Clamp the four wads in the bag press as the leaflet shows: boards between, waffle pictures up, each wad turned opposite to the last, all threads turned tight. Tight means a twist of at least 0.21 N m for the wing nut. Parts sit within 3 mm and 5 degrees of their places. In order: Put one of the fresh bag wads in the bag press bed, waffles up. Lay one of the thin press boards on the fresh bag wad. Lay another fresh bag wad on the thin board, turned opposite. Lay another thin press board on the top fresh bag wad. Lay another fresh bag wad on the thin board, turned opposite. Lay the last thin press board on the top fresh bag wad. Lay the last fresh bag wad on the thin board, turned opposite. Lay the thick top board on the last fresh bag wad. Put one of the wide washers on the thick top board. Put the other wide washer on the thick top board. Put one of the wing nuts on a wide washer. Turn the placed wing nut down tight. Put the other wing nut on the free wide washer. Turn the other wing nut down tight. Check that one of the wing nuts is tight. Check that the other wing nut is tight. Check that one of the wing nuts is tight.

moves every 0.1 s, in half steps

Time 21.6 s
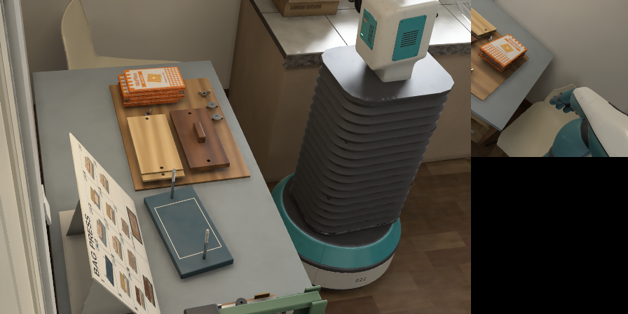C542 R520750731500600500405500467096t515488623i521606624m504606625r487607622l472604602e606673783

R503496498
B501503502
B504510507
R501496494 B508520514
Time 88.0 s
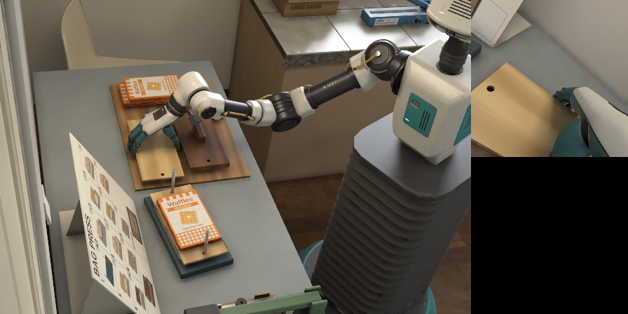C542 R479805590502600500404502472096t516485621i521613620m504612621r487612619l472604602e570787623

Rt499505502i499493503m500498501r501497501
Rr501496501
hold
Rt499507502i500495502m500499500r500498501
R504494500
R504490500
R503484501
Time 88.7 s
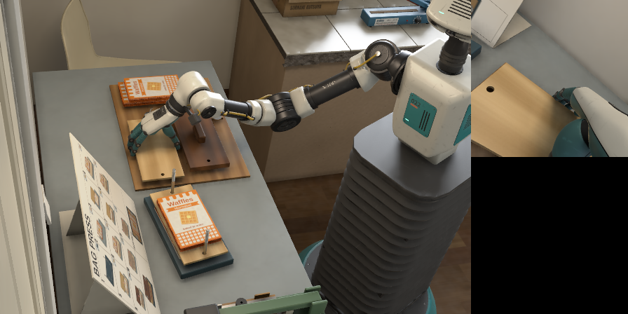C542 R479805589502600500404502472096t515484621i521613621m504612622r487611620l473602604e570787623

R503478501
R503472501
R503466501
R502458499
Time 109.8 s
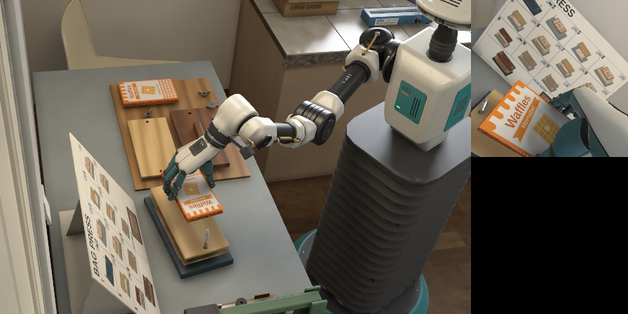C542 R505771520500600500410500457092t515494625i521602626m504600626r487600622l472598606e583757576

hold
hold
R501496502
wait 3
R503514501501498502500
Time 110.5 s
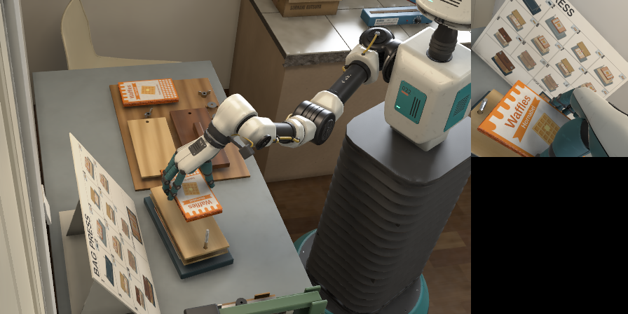C542 R505772520500600500410500457092t515494625i521602626m504600626r487600622l472598606e583757577

R503534501502498503500t500514503i499494502m500495501
R503552501
R503554501
R503550501
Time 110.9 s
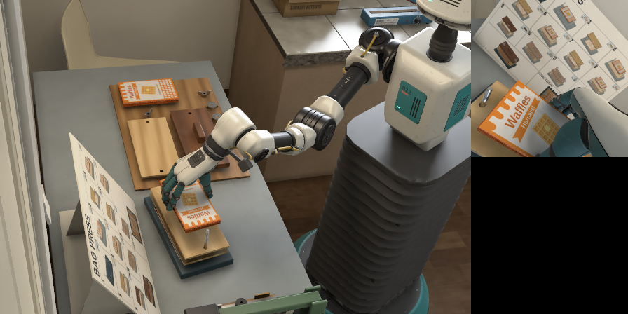C542 R505782520499600501410500456092t515494625i521602625m504599627r487600622l472598606e584763578

R503540501
R503530501
R503524501
R503518501
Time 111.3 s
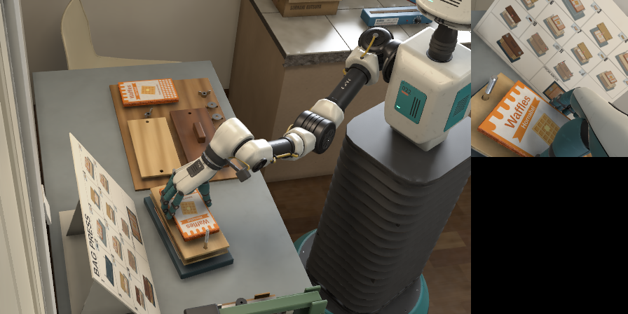C542 R505789520499600501410500456092t515493625i521602625m504599627r487600622l472598606e585767579

R503512501
R503510501
R503508501
hold
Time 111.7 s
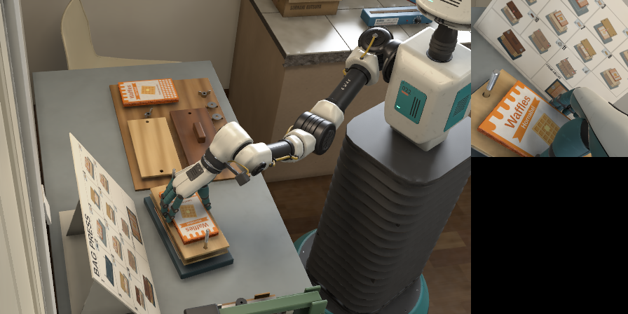C542 R505792520499600501410500456092t515493625i521602625m504600627r487600622l472598606e586768579

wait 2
R504496500t500507502i500497501m500498500r500499500
Rt500499500i500501500m500499500r500499500
Rt500498499i500502499m500502500r500502500l500502499
Rt500497499i500504498m500504500r500503500l500503498
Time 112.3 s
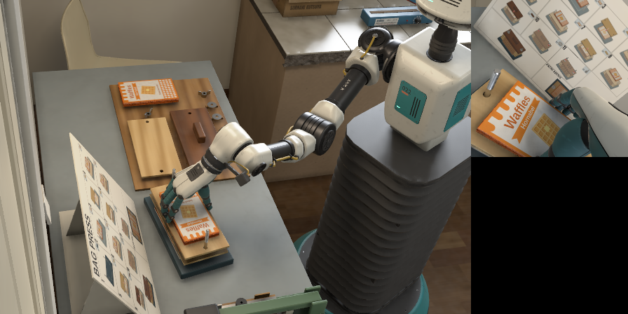C542 R505792520499600501410499456096t515490624i521602625m504600626r487600622l472598605e586768579

Rt500492496i500511495m500510496r500513496l500508495
Rt498486492i500517490m500513494r500514494l500513492
Rt500488493i501516490m500511494l499512492
Rt500495497i501507495r500505497
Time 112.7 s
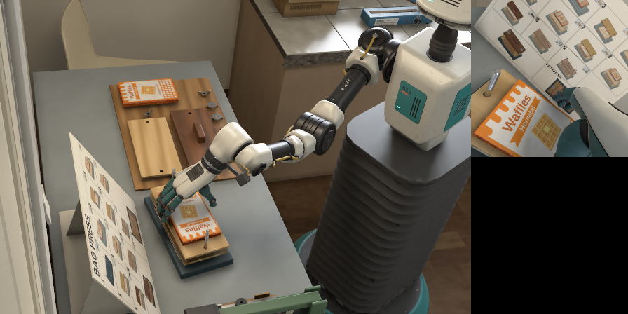C542 R505792520499600501410499456096t514478617i521617618m504613621r487614617l472611597e586768579

Rt503500500i500499500
Ri500497502
hold
Rt498500500m500501500
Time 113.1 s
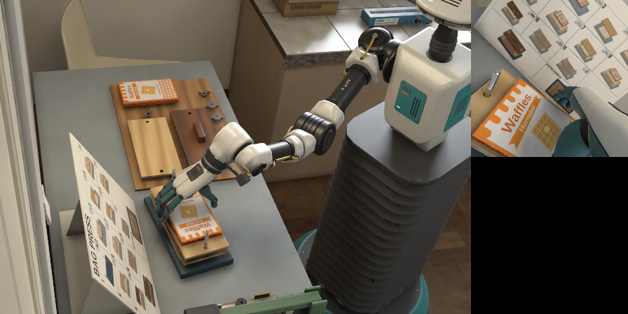C542 R505792520499600501410500456096t516478617i521616618m504616620r487616616l471614595e586768579

hold
hold
R503474501t500502501m500499500l500499501
R503448501t500506502i500497501m500497500
R503418501t500501500i499500500m500499500
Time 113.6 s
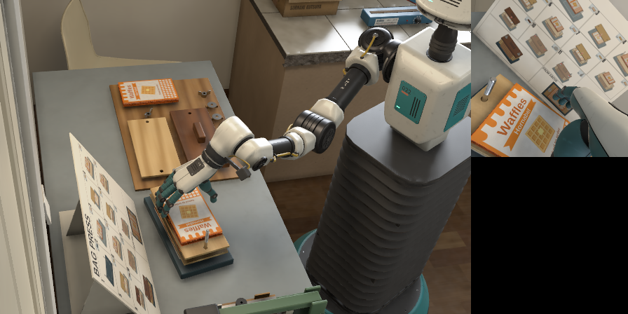C542 R505786520499600501410499456096t515482619i521614618m504615620r487616616l471613596e585766578

R501406506t500503502i500499501m500499501
R494406528500502500500t500506502i500497501m500498501
R483422555500504500500
R472452583500506500500t500495498i500501500m500501500
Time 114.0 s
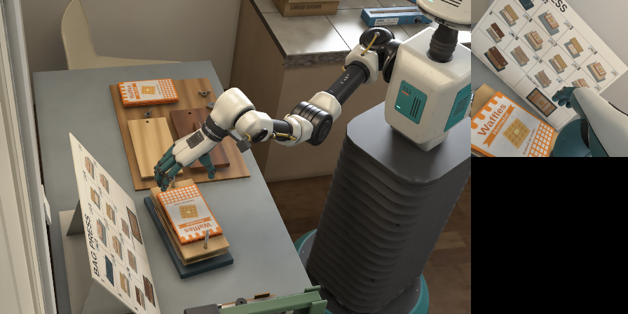C542 R502769527499600501409499458096t515487620i521612619m504613621r487616616l471613596e581760579

R464478602500506500500
R462496610500508500500r500499500
R462498610500508500500
R464508609500508500500
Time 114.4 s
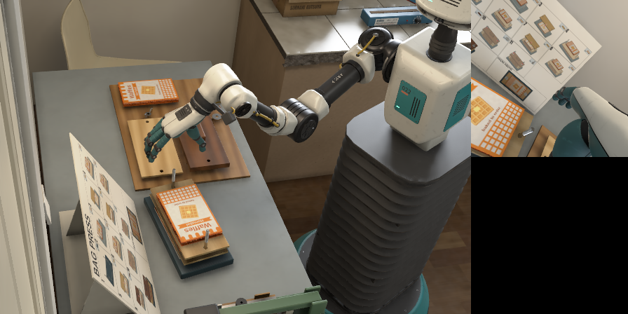C542 R494769549499600500407499463096t515479618i521615619m504615620r487615616l471613596e574766589

R465518606500506500500
R464534605500506500500
R465542604500508500500
R466548601502508499500
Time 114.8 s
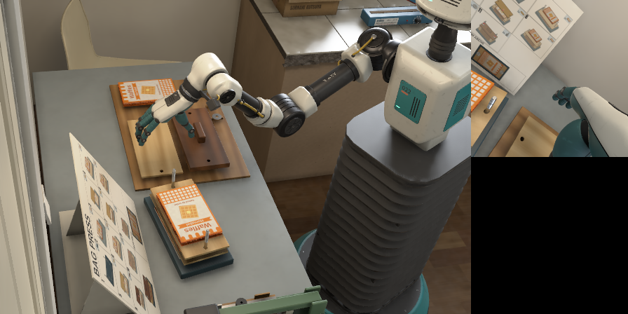C542 R486776570499600500405499467096t515479618i521615619m504615620r487615616l471613596e568774603

R468546597500506500500
R472542583500506500500
R478540568
R486538549500504500500
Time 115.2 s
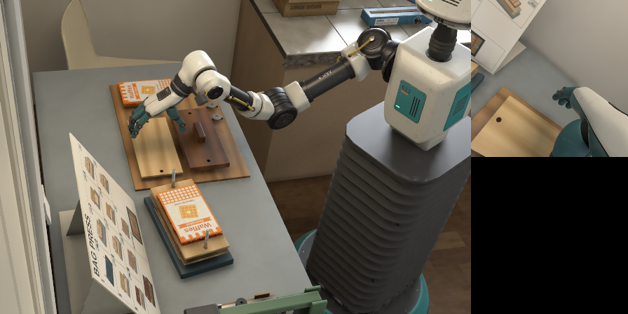C542 R480786586499600500404499471096t515479618i521615619m504615620r487615616l471613596e565780618

R491536534
R496520517
hold
hold
hold
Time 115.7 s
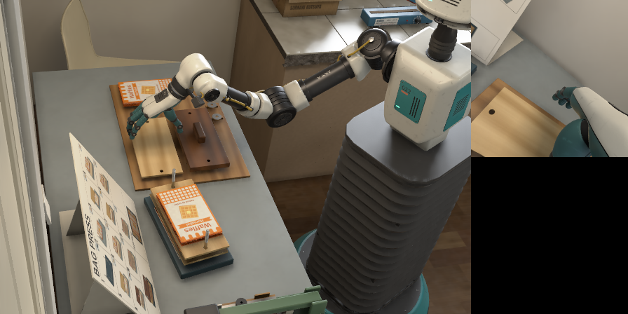C542 R478790589499600500404499471096t515479618i521615619m504615620r487615616l471613596e565783623

hold
hold
R503496498
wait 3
R498512513501500497500
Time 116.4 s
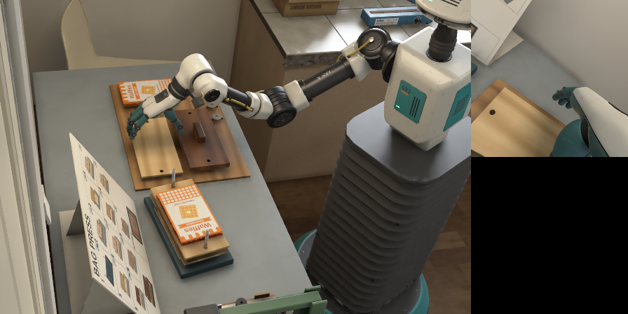C542 R478790589499600500404499471096t515479618i521615619m504615620r487615616l471613596e565783623

R494528525
R495542526501502497500
R497544518
R503542508
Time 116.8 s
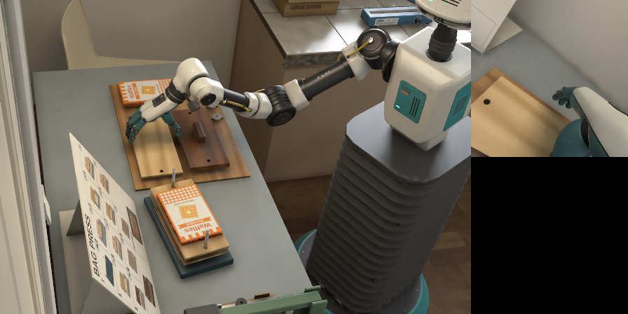C542 R477798594501600500404501472096t515479618i521615619m504615620r487615616l471613596e566785628

R504534502500500500500
R504526500
R503520501
R503516501
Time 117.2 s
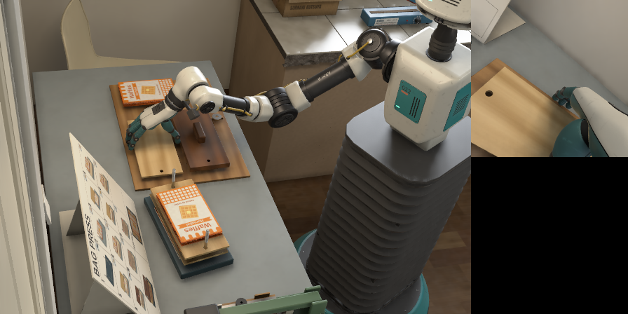C542 R477804594501600500404501472096t515479618i521615619m504615620r487615616l471613596e568788629

R503512501
hold
hold
R503496498
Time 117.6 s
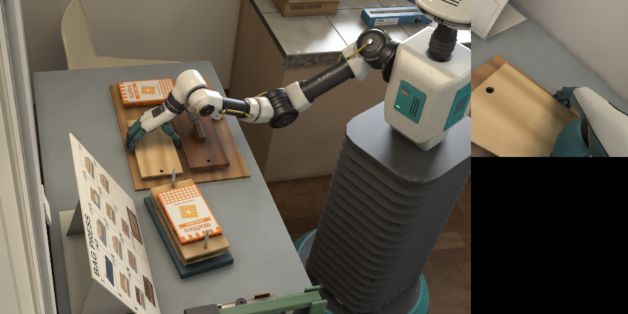C542 R477807594502600500404502472096t515479618i521615619m504615620r487615616l471613596e568788629

hold
hold
Rt500505503i500494503m500495503r500497503l500496503
hold
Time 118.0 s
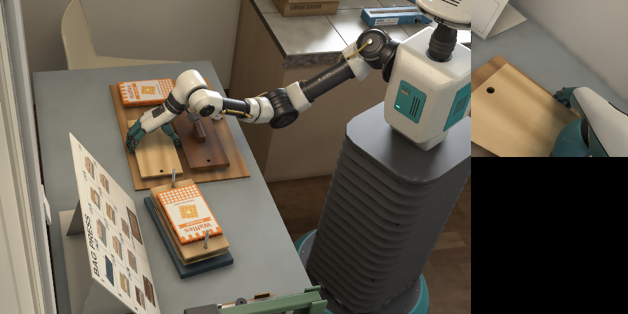C542 R477807594501600500404502472096t515481619i521612620m504612622r487614618l471610598e568788629

Ri500497502m500498501r500495503l500495503
Rt500504501i500499500m500501499r500495502l500496502
R503496501t501508502i500497501m500500499r500496502
Ri500496501r500499500
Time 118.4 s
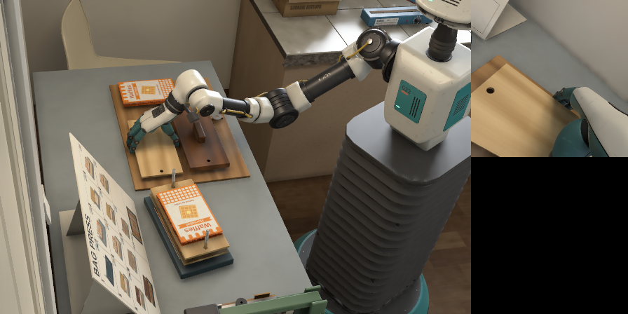C542 R477806594501600500404501472096t515483620i521612620m504611622r487611620l471605601e568788629

Rt500508503i500495502m500498501r500498501l500499501
Rt499506502i500494502r500497501
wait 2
R503492501t498507502
R503486501
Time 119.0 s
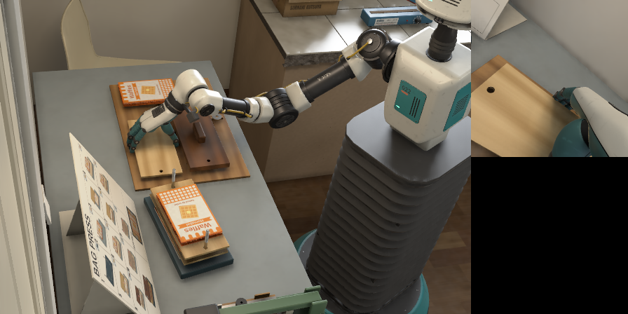C542 R477806594502600501404502472096t515483621i521612620m504611623r487611620l471605602e568788629

R503480501
R502474499
R503468498
R504462500
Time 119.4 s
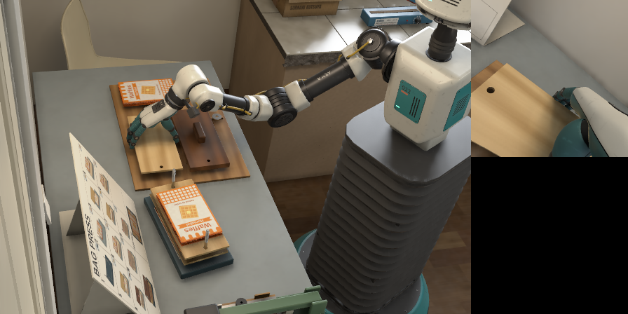C542 R477802594501600500404501472096t515483621i521612620m504611623r487611620l471605602e567787629

R503452501
R503438501
R502418499
R502404499
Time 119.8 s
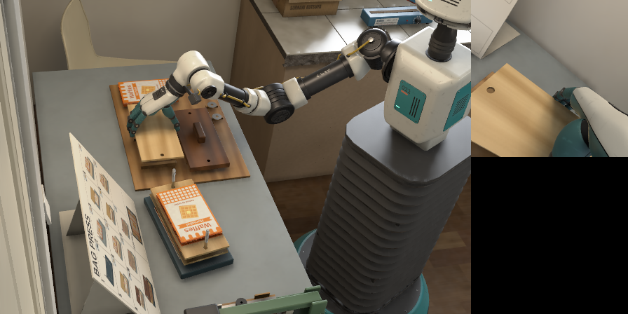C542 R477789594501600500404501472096t515483621i521612620m504611623r487611620l471605602e564782627

R503392498
R507390489
R519410458500496500500
R531440424500494500500
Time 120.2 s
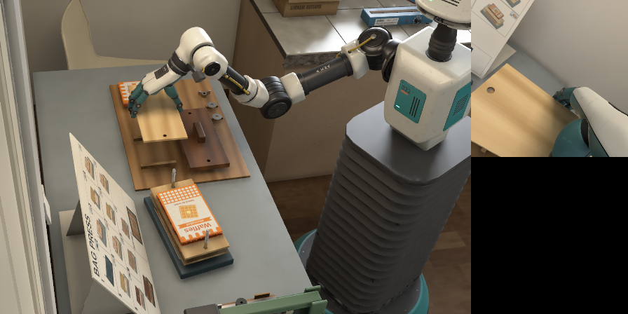C542 R479770589501600500404501471096t515483621i521612620m504611623r487611620l471605602e560772619

R539470403500494500500
R542486394500494500500t499506501r501497501
R542496394500494500500
R543496391500492500500
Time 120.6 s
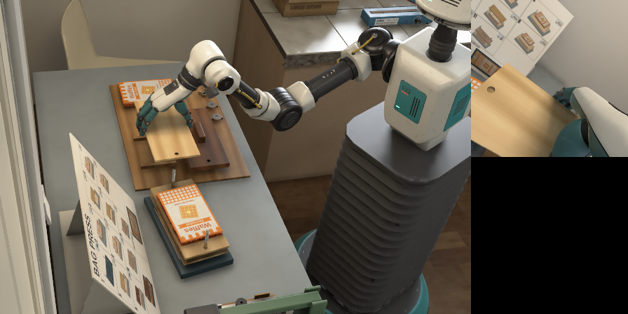C542 R487768568502600500406502467096t515484621i521612620m504611623r488611620l471605602e565769603

R542496394501492502500
R543494391499492503500t498504501i500493503r500496501
R542496394498494501500
R541494392498494501500
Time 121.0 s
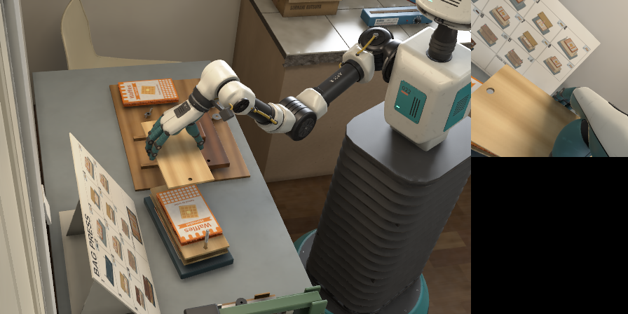C542 R495768546501600500407501462096t515484621i521612621m504611623r487611620l471605602e573765590

R541496392500494500500
R542496394498492501500
R538500406498494501500
R531506424499496503500
